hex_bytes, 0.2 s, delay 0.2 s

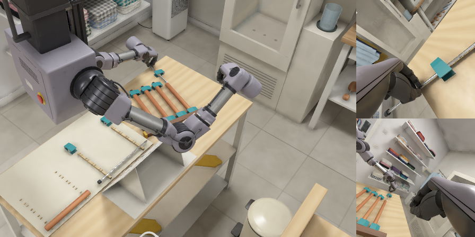R 238 1088 1264, -18 87 46, -32 -50 81, 0, tips 14 40 124, 21 50 125, 5 50 124, -12 41 60, -27 39 55. L -82 1410 1741, -7 99 15, -79 4 -61, 2, tips 15 -38 124, 21 -55 125, 5 -55 125, -12 -43 56, -28 -41 51. Base. Camera 2231, 4 73 69, 100 -5 0

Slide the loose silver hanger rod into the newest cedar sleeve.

800800800800800800FF98008008008008008008008008008008008008008008008397F480581681D84AFFF800800800800800800800800800800800800800800800800800800
